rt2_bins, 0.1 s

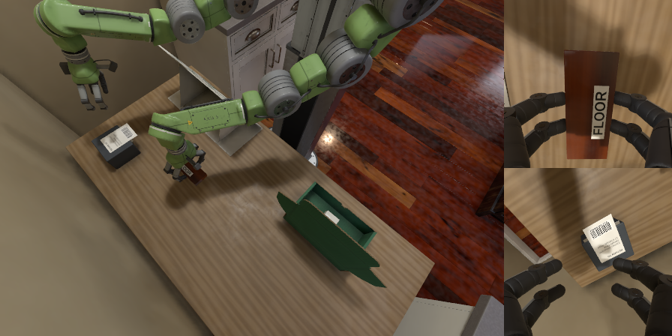R 605 -399 1014, 21 0 -98, 49 87 11, 61, tips 18 -39 139, 18 38 140, -18 38 139, -18 -39 140. L 539 -66 873, 1 -1 -100, 100 3 1, 49, tips 19 34 138, 18 -31 133, -18 -32 132, -18 34 133. Base. Camera 633 323 1625, -31 -27 -91, -69 72 2

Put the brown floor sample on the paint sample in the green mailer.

0 128 128 128 128 128 128 132 128 128 128 128 128 128 128 128 128 128 128 128 126 131 132 128 126 128 185 128 128 128 128 128 128 128 128 128 128 128 128 128 128 128
